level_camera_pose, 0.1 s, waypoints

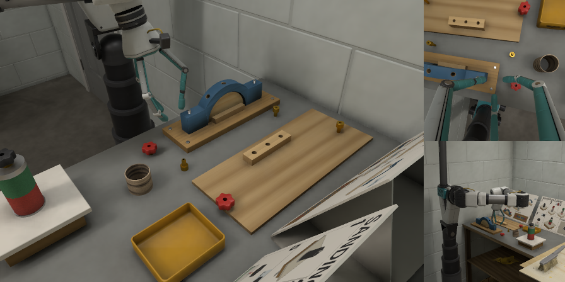R -117 421 663, 23 97 -6, -92 20 -33, 46, tips 0 -30 199, 25 15 199, -26 15 199. Camera 517, -2 62 79, 100 4 0
R471605416523597494408520467046t500500500i500500500m500500500

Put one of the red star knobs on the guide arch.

R464610410511599497420507441047t500499500i500501500m499501500
